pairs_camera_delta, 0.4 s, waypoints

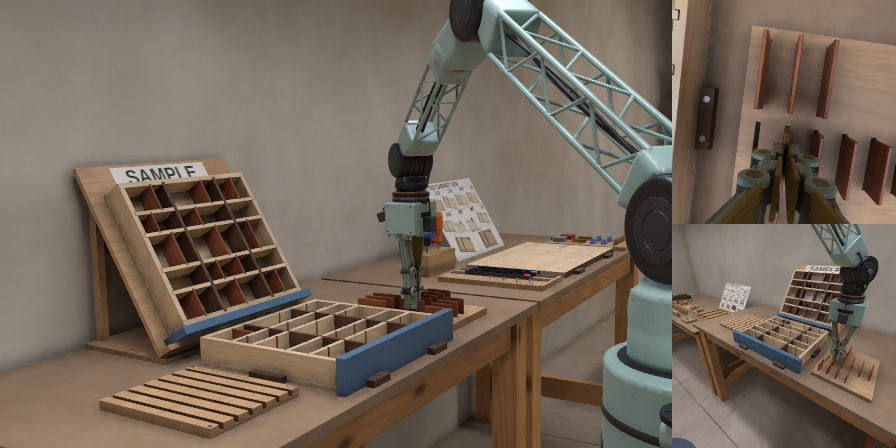R 185 183 1927, 3 99 12, 56 -11 82, 3. Camera 477, -2 -99 -12

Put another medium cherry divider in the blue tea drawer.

position x=-4 y=-58 z=-9 grip=-3
